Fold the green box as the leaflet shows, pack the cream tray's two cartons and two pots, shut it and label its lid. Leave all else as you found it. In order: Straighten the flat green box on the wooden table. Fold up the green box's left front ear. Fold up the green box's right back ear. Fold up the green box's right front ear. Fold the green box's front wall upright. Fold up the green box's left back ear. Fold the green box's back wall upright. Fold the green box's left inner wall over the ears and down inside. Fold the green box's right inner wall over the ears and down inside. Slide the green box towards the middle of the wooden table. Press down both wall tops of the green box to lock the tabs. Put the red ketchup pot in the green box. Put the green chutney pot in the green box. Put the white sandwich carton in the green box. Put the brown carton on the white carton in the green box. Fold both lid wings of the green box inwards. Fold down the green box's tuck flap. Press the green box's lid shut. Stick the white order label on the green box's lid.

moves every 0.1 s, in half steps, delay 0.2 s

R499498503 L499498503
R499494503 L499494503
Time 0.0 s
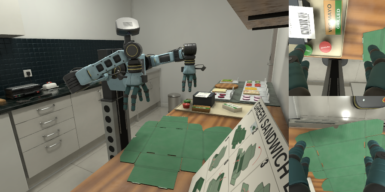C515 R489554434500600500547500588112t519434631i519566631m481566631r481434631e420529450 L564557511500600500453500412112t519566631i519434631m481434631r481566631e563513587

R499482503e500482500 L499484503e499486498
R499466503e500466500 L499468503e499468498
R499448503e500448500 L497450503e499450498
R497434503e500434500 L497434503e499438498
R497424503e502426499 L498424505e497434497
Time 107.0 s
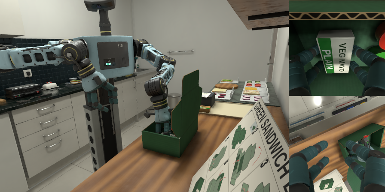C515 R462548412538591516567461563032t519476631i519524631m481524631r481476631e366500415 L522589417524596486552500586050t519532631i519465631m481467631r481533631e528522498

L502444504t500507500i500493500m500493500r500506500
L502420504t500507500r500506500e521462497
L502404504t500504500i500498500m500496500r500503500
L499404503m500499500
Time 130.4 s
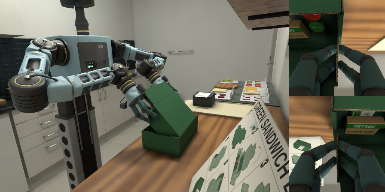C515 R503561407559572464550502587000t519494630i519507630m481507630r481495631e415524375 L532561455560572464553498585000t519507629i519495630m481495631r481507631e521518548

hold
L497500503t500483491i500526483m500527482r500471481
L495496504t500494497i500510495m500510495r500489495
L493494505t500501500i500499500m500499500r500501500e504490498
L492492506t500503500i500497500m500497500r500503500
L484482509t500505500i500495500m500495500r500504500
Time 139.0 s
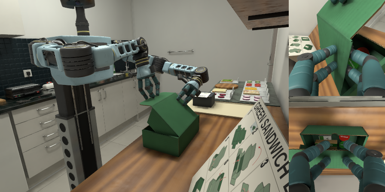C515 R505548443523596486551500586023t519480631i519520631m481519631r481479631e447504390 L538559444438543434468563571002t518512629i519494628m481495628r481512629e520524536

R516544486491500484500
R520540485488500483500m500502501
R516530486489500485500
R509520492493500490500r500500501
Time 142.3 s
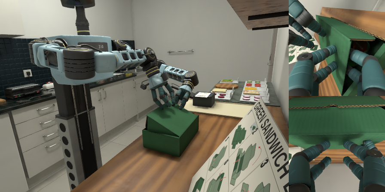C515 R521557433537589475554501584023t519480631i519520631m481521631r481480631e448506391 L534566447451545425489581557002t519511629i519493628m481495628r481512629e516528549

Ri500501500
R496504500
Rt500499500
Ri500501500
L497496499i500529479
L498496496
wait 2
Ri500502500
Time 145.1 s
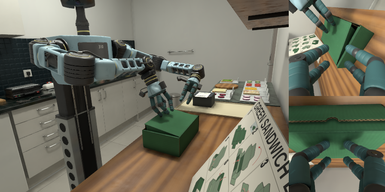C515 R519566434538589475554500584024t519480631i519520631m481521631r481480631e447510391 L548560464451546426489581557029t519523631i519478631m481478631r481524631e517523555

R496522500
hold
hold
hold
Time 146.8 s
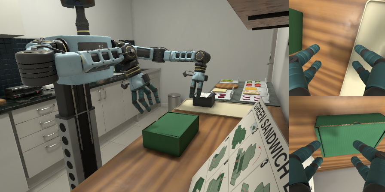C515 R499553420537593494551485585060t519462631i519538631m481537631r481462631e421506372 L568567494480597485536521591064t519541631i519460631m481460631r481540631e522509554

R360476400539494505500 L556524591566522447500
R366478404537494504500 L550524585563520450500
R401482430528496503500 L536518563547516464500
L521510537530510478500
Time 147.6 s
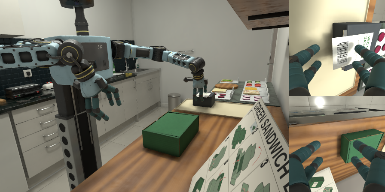C515 R466548396534591526547460579060t519462631i519538631m481537631r481462631e371498371 L583572518523589539547455576065t519541631i519460631m481460631r481540631e522508554

hold
hold
hold
R500502500 L499502503
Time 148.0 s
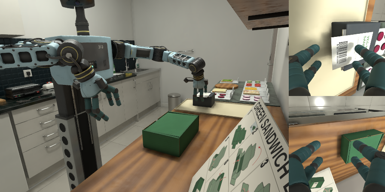C515 R465548396533591527547460579060t519462631i519538631m481537631r481462631e371498371 L583573518524588540546453575065t519541631i519460631m481460631r481540631e522508554

R502502499 L500502504
hold
hold
hold
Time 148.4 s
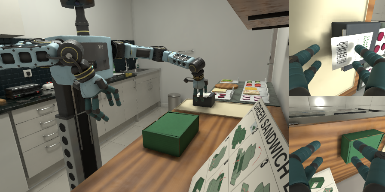C515 R466548396533591527547460579060t519462631i519538631m481537631r481462631e371498371 L583573519524588540546453575065t519541631i519460631m481460631r481540631e522508554

hold
L505502515t500495500i500505500m500505500r500495500
L513504529500502500500
L516504537t500495500i500505500m500505500r500495500
L517504534t500495500i500505500m500505500r500495500
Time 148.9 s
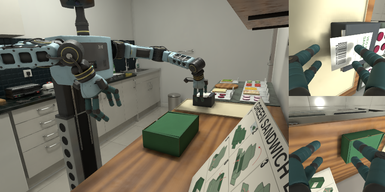C515 R466548395533591527547460579060t519462631i519538631m481537631r481462631e372498371 L584573519524588540546453575063t519540631i519460631m481460631r481540631e522508555

L510504522t500495500i500505500m500505500r500495500
Lt500495500i500505500m500505500r500495500
L498498501t500495500i500505500m500505500r500495500
L494492496t500495500i500505500m500505500r500495500
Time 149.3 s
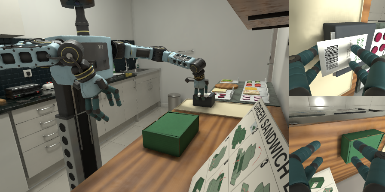C515 R466548396533591527547460579060t519462631i519538631m481537631r481462631e371498371 L586574524524588540547453575049t519533631i519467631m481467631r481533631e521508557

L493488494t500495500i500505500m500505500r500495500
L494488496t500495500i500505500m500505500r500495500
L497488497t500495500i500505500m500505500r500495500
L497488497t500495500i500505500m500505500r500495500
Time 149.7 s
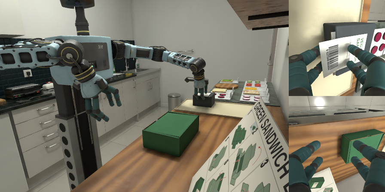C515 R466548395533591527547460579060t519462631i519538631m481537631r481462631e372498371 L586573524525588540547453575039t519527631i519472631m481472631r481528631e521508557

L497486497t500495500i500505500m500505500r500495500
L497486497t500495500i500505500m500505500r500495500
L497488499t500495500i500505500m500505500r500495500
L497490499t500495500i500505500m500505500r500495500
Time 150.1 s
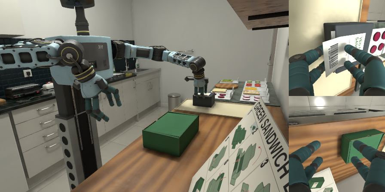C515 R466548396533591527547460579060t519462631i519538631m481537631r481462631e372498371 L586571523525588540547453575026t519521631i519478631m481478631r481522631e521507557

L497490499t500495500i500505500m500505500r500495500e501490497
L496490500t500495500i500505500m500505500r500495500
L496492500t500495500i500505500m500505500r500495500
L496494500t500495500i500505500m500505500r500495500
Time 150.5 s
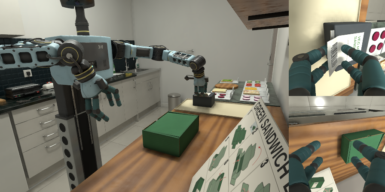C515 R466548396533591527547460579060t519462631i519538631m481537631r481462631e372498371 L586570523525588540547453575015t519515631i519484631m481484631r481517631e521507557

L497494499t500495500i500505500m500505500r500495500
L497494499t500495500i500505500m500505500r500495500
L497496497t500495500i500505500m500505500r500495500
Li500505500m500505500r500495500
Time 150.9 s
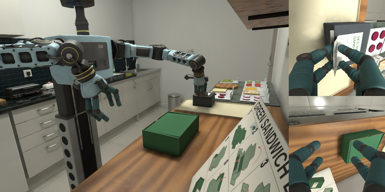C515 R466548396533591527547460579060t519462631i519538631m481537631r481462631e372498371 L585569523525588540547453575003t519508631i519489631m481489631r481511631e522505557

L495500498t500499500i500503500m500503500r500497500
Lt500495497i500507496m500505497r500494497
Lt500491495i500512494m500511494r500489494
L498498501t500488494i500516492m500515492r500485492
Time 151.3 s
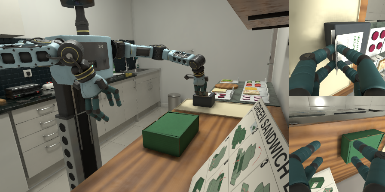C515 R466548396533591527547460579060t519462631i519538631m481537631r481462631e372498371 L585569522525588540547453575000t519506632i519492632m481492631r481508632e522505557

L501488506t500490495i500515492
L505474511r500487493
L512452521m500513493
L517436530
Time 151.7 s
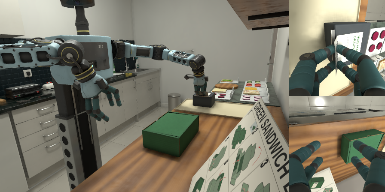C515 R466548396533591527547460579060t519462631i519538631m481537631r481462631e372498371 L585568522525588540547453575000t519505631i519493631m481494630r481506630e522505557

L521420539
L526412545
L529416551
L526428545500502500500
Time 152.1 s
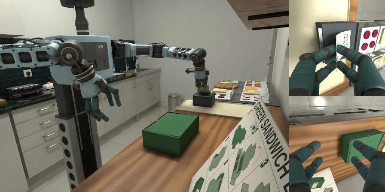C515 R466548395533591527547460579060t519462631i519538631m481537631r481462631e371498371 L588558527525588540547453575000t519505631i519493631m481494630r481506630e521502559

L496450495501516502500
L463470436500534504500
L435482387500548504500e503492492
L421488365499556507500e508492479
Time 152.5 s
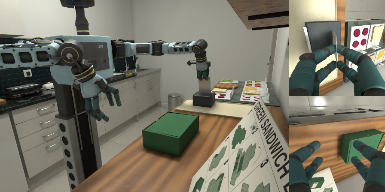C515 R466548396533591527547460579060t519462631i519538631m481537631r481462631e372498371 L591548531525589539550454573000t519505631i519493631m481494630r481506630e520499562

L416490358497558508500
L413494357498560510500
L413494357498560510500
L412496355498562510500
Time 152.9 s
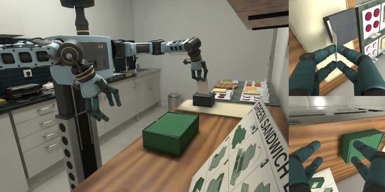C515 R466548395533591527547460579060t519462631i519538631m481537631r481462631e372498371 L581546513532590531568455558000t519505631i519493631m481494630r481506630e521498560

L412496355498562510500
L412496355498562510500e514496428
L412496355498562510500e512494423
L413494357498560510500
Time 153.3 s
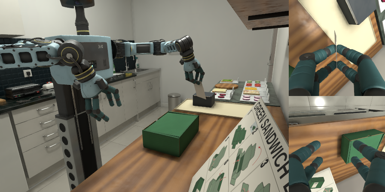C515 R466548396533591527547460579060t519462631i519538631m481537631r481462631e372498371 L569545490536591519585459533000t519505631i519493631m481494630r481506630e524498552

L413494357495560509500
L414494359495558509500
L416494358497558508500
L416494358497558508500
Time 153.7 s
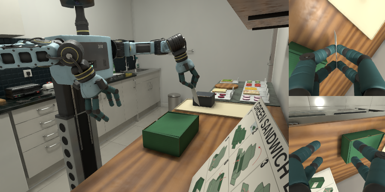C515 R466548395533591527547460579060t519462631i519538631m481537631r481462631e372498371 L555545467536593507593464504000t519505631i519493631m481494630r481506630e525497539

L416494358497558508500
L416494358497556508500e474494391
L416492358497556508500
L419490365497552508500
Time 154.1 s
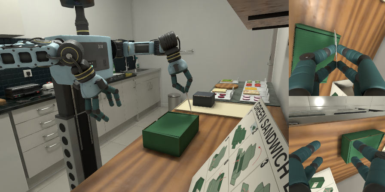C515 R466548395533591527547460579060t519462631i519538631m481537631r481462631e372498371 L541544441531595494591469472000t519505631i519493631m481494630r481506630e524498523

L439492402496538506500
hold
L487498480
hold
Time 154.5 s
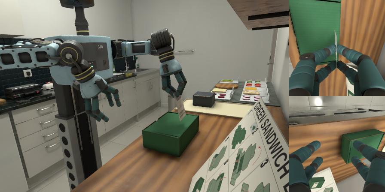C515 R466548395533591527547460579060t519462631i519538631m481537631r481462631e372498371 L530543422525596487582472451000t519505631i519493631m481494630r481506630e518497506

R500498504
hold
L499502503
L499520503
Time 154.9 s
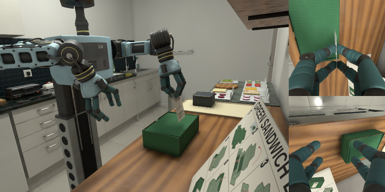C515 R466548396533591527547460579060t519462631i519538631m481537631r481462631e372498371 L529543420524596485581472448000t519505631i519493631m481494630r481506630e517497504

L500538504
L496548506
L490546511
L474542520
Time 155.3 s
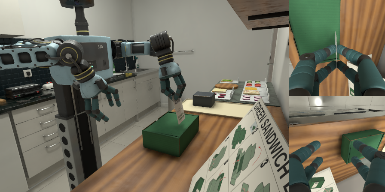C515 R466548395533591527547460579060t519462631i519538631m481537631r481462631e371498371 L529545419524596485581472448000t519505631i519493631m481494630r481506630e518498505

L460542529
L452546534
L454552534
L460558529
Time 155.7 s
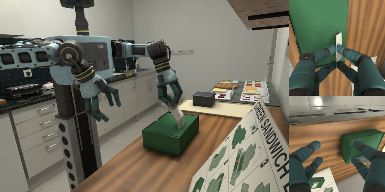C515 R466548395533591527547460579060t519462631i519538631m481537631r481462631e371498371 L525553422524596484581471448000t519505630i519493630m481494630r481506630e518502507

L467558523e501520508
L475558518e499520503
L482552514
L489542509
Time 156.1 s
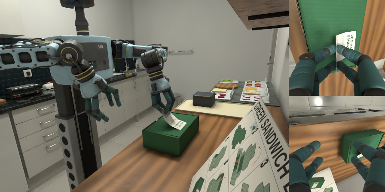C515 R466548395533591527547460579060t519462631i519538631m481537631r481462631e371498371 L519561425524596484581471448000t519505630i519493630m481494630r481506630e519506510

L494528507
L498516505
hold
L499502503
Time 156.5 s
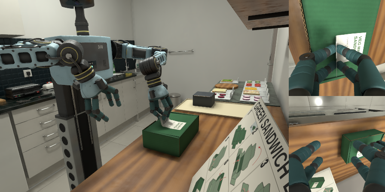C515 R466548395533591527547460579060t519462631i519538631m481537631r481462631e371498371 L517569427524596485581472448000t519505630i519493630m481494630r481506630e519508510

hold
hold
L499496503t500495498i500508497m500506497r500493497
L497494503t500501500i500501500m500499500r500499500
L497492503505500507500t500502500i500498500m500498500r500502500
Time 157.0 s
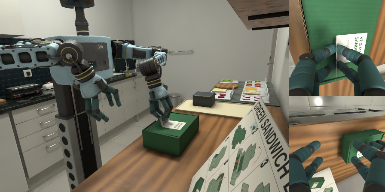C515 R466548395533591527547460579060t519462631i519538631m481537631r481462631e371498371 L517569427524596485581472448000t519505630i519493630m481494630r481506630e519509510

L497494503511500515500t500504500i500496500m500496500r500504500
L494502507519500529500t500512500i500489500m500490500r500511500
L491510508527500543500t500523500i500474499m500477500r500524500
L489516509530500548500t500531500i500459497m500468500r500533500
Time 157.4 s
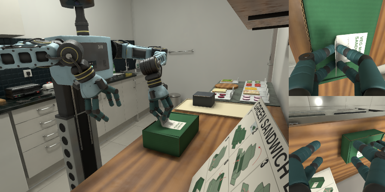C515 R466548395533591527547460579060t519462631i519538631m481537631r481462631e371498371 L517569427521597487581475448000t519507631i519491631m481491630r481508630e519509510

L489518509529500546500t500525500i500459495m500475500r500526500
L491514508522500536500i500467494m500485500
L492512506515500524500i500478495
R497498503 Li500487497
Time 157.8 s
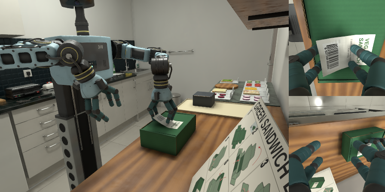C515 R466548395533591527547460579060t519462631i519538631m481537631r481462631e372498371 L515571428498600501584502446061t519537631i519459630m481464631r481536631e516511504

L496504506i500507503
L498488505499500498500i500516505m500499500
L500468504494500492500i500517505
L511452495487500481500t500496500i500510503m500504500r500495500
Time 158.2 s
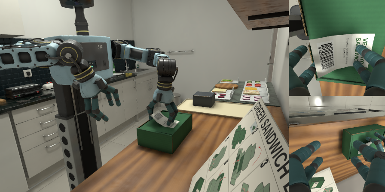C515 R465548395533591527547460579060t519462631i519538631m481537631r481462631e371498371 L514571429489599507583514447087t519543631i519440626m481459631r481543631e514511501

L525444487482500475500t500499500i500506501m500499500r500499500
L545462474484500479500m500499500
L557488466t500501500r500502500
L548522470
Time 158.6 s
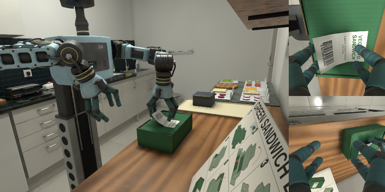C515 R466548395533591527547460579060t519462631i519538631m481537631r481462631e371498371 L515566428496600503584505446069t519541631i519456631m481460631r481540631e516509503

L526548484498500496500
L505556498e490518491
L496552506
L495536509
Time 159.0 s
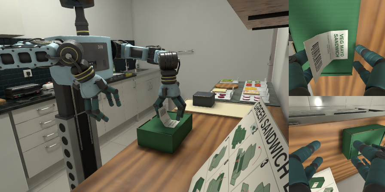C515 R466548395533591527547460579060t519462631i519538631m481537631r481462631e371498371 L523567423501600499584498446068t519542631i519457631m481458631r481542631e514508500

L496516506
L497486503
L497458503
L495414504
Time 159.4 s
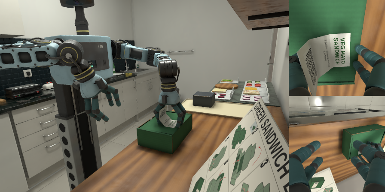C515 R465548395533591527547460579060t519462631i519538631m481537631r481462631e371498371 L523573423502600499584497446068t519542631i519458631m481458631r481542631e513510500

L492380508
L486362513
L480368515e511438504
L482404514
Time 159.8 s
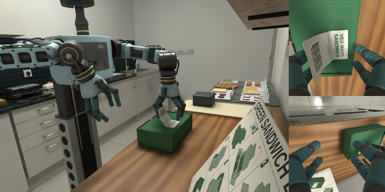C515 R466548395533591527547460579060t519462631i519538631m481537631r481462631e371498371 L522564423502600498584497446068t519542631i519458631m481458631r481542631e515506501

L490444511
hold
hold
hold
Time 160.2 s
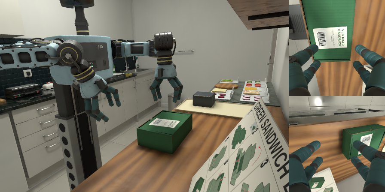C515 R465548395533591527547460579060t519462631i519538631m481537631r481462631e371498371 L520547425503600498584497446068t519542631i519458631m481458631r481542631e516499503

hold
hold
hold
hold
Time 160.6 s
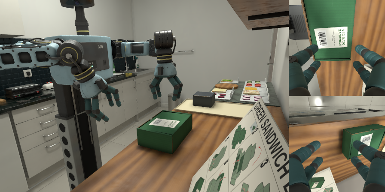C515 R466548395533591527547460579060t519462631i519538631m481537631r481462631e371498371 L520546425502600499584497446068t519542631i519458631m481458631r481542631e516498503

hold
hold
hold
hold
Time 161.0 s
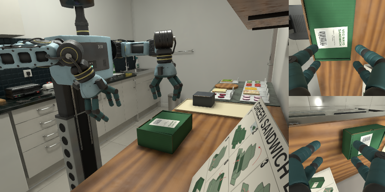C515 R466548395533591527547460579060t519462631i519538631m481537631r481462631e371498371 L520546425502600499584497446068t519542631i519458631m481458631r481542631e516498503

hold
hold
hold
hold
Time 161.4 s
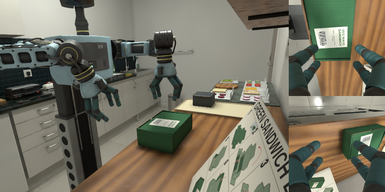C515 R466548395533591527547460579060t519462631i519538631m481537631r481462631e371498371 L520546425502600499584497446068t519542631i519458631m481458631r481542631e516498503

done
